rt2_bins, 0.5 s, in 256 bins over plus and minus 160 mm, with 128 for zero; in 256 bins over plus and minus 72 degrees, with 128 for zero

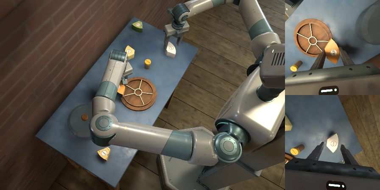R 553 -280 74, 0 0 -100, -57 -82 0, 72. L 625 139 91, 1 0 -100, 43 90 1, 56. Camera 233 623 1255, 20 -40 -89, -81 -57 7

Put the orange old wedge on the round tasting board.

0 128 128 128 128 128 128 112 73 119 117 129 128 175 150
